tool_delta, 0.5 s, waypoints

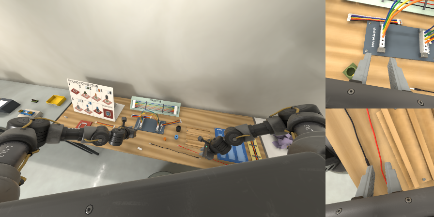R 264 773 201, -19 98 9, 40 0 92, 21. L -208 715 350, 17 77 62, 96 1 -28, 33. Base. Camera 830, 0 80 59, 100 0 0

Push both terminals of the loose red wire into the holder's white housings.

R492500544499500504495 L500499500500500500500 B500500500
